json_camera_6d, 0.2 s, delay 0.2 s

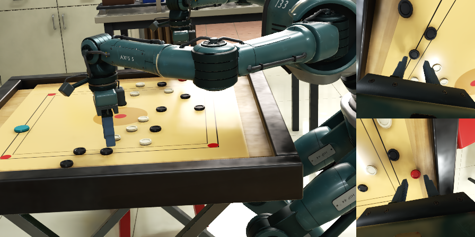R 16 -164 1883, 7 94 33, 2 -34 94, 42. L -159 43 1369, 7 94 34, -21 -32 92, 42. Base. Camera 527, -7 -94 -34
{"right": {"position": [0.016, -0.164, 1.883], "rotation": [-0.997, 0.061, 0.040, 0.017, -0.336, 0.942], "gripper": 0.042}, "left": {"position": [-0.159, 0.043, 1.369], "rotation": [-0.975, 0.139, -0.176, -0.212, -0.317, 0.924], "gripper": 0.042}, "base": [0.000, 0.000, 0.000]}

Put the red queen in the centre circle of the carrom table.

{"right": {"position": [0.017, -0.149, 1.890], "rotation": [-0.997, 0.059, 0.044, 0.021, -0.337, 0.941], "gripper": 0.042}, "left": {"position": [-0.171, 0.055, 1.363], "rotation": [-0.970, 0.145, -0.197, -0.234, -0.314, 0.920], "gripper": 0.042}, "base": [0.000, 0.000, 0.000]}
